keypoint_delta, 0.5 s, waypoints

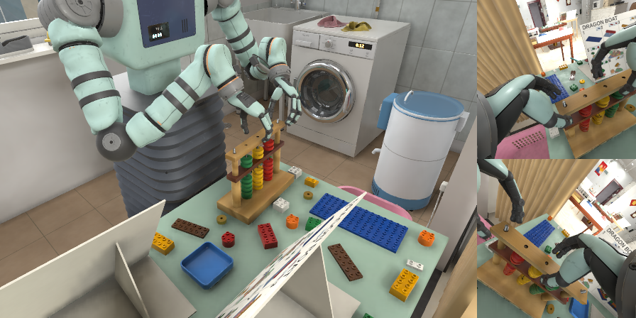R 33 394 707, 7 99 9, 79 0 -62, 46, tips 13 10 104, 20 68 105, 6 69 105. L 103 397 795, -33 85 -41, -78 0 62, 46, tips 13 -10 105, 20 -68 106, 6 -69 106. Base. Camera 1320, -1 55 83, 100 3 0

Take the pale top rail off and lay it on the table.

R500512500504500498496500502t500503500i500498500m500498500 L495510494506500497498500503t500498500i500502500m500503500 B500500500
